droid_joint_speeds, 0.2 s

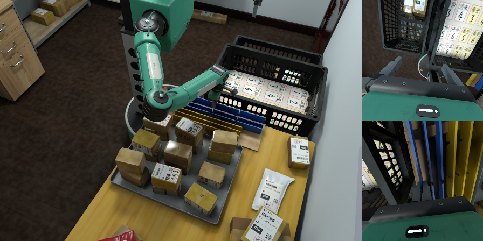R joints 82 60 -101 129 -105 79 -109, 424 -255 810, 0 0 -100, -1 -100 0, 4. L joints 83 59 -60 122 99 -112 63, 465 284 1046, 0 0 -100, -1 -100 0, 110. Torso joints 573. Base. Camera 641 -1207 1916, -24 57 -79, 92 38 0

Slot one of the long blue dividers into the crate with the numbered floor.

[0.36, -0.03, 0.14, 0.07, 0.46, 0.27, 0.00, 1.00, -0.02, 0.01, -0.01, 0.00, -0.02, 0.01, -0.01, 0.00, 0.007, 0.000, 0.000, 0.00]
